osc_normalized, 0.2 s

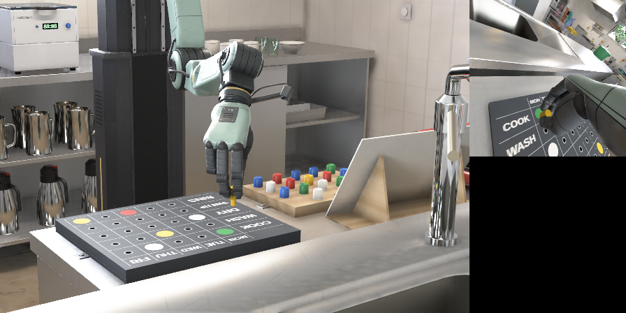R 644 -196 83, -1 1 -100, 64 -76 -1, 12, tips 20 40 148, 31 69 150, 9 73 150, -13 52 68. Camera 1855 -1032 511, -80 55 -24, 57 82 1

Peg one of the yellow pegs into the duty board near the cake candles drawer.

[0.050, -0.273, -0.028, 0.000, 0.000, 0.000, 1.00, 0.000, 0.000, 0.000, 0.000, 0.000, 0.000, 0.000, 0.000, 0.000, 0.000, 0.000, 0.000]
